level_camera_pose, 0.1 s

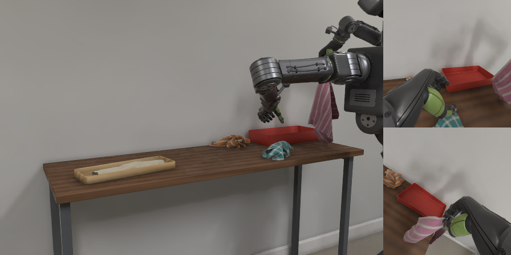R 651 -8 1760, 0 100 -2, -45 2 89, 0, tips 16 45 121, 21 56 125, 4 54 124, -13 52 122, -28 53 109. L 386 215 1616, 56 70 45, 47 18 -87, 51, tips 15 -14 124, 21 -80 125, 4 -80 125, -13 -80 122, -28 -82 109. Base. Camera 376, 0 16 99, 100 0 0
R663498690500600498455502589000t500500500i500500500m500500500r500500500l500500500 L597554654556570545547518413051t500500500i500500500m500500500r500500500l500500500 B500500500

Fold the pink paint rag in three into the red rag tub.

R663495691500600499454501589000t501514494i499489496m500497498 Lt499501500i501500501l500501499
